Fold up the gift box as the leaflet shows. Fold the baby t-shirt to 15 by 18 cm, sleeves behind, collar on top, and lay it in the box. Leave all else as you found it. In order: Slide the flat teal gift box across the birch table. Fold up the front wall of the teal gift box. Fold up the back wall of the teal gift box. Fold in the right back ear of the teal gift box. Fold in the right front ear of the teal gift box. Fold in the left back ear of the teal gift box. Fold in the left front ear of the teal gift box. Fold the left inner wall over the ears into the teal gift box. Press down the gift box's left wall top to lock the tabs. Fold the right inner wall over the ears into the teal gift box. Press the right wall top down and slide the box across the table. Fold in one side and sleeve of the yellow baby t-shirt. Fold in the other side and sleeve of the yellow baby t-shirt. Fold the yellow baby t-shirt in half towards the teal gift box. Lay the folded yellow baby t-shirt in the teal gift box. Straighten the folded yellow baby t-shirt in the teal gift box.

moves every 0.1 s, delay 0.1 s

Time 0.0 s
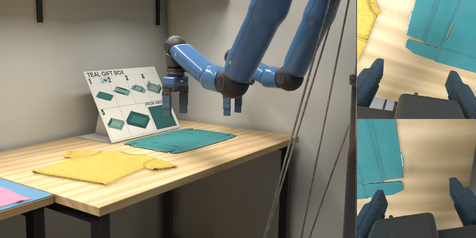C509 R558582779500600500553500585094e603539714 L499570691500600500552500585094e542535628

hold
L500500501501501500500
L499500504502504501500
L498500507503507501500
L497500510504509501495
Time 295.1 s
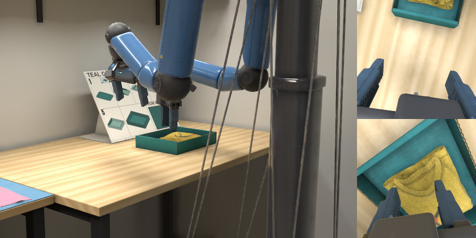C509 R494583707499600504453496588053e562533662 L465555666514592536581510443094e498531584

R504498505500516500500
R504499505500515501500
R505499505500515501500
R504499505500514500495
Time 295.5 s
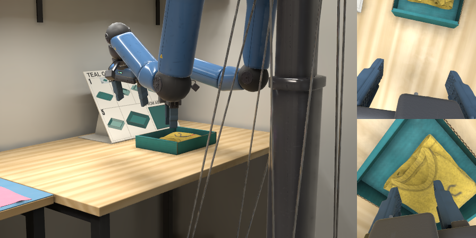C509 R496583709499600505476495597050e562534662 L465555666514592536581510443094e498531584

R504500505500514500500
R504500505500514501500
R504500505500514501500
R504500505500514501495
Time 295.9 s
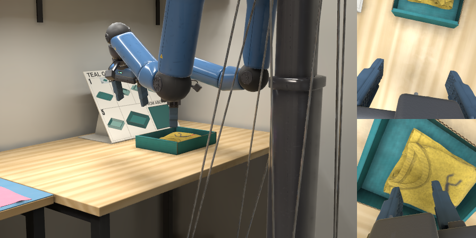C509 R498583712499600505498495600045e562534663 L465555666514592536581510443094e498531584

R504499504501514500500
R504499504501515500500
R503500505500515501500
R504500505500514501495
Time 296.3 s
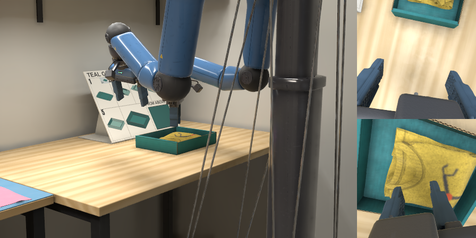C509 R499583714500600505521495598040e563534662 L465555666514592536581510443094e498531584

R504500505500514500500
R504500504500515500500
R503499504501515501500
R504499505501515501495
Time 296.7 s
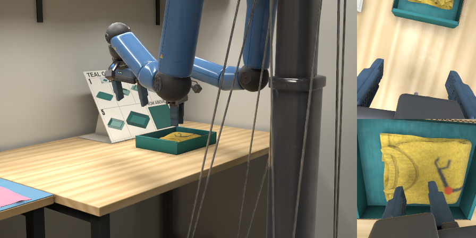C509 R501583716500600505542495591035e562534663 L465555666514592536581510443094e498531584

R504500505500515501500
R503500504500514500500
R502500502500508500500
hold
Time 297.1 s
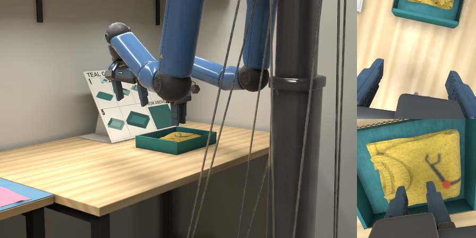C509 R502583718501600506560495580030e563534663 L465555666514592536581510443094e498531584

hold
R500499500
R500500500
R499502499
R497504498500500499500
R496507497
